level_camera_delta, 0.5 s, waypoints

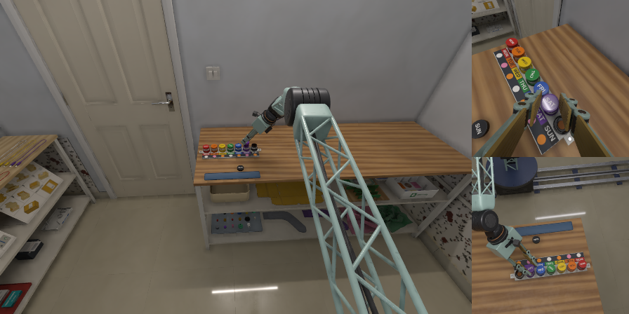R 71 774 1153, -46 83 32, 58 1 81, 41. Camera 870, 0 62 78, 100 0 0

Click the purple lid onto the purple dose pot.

R502510505502501500490
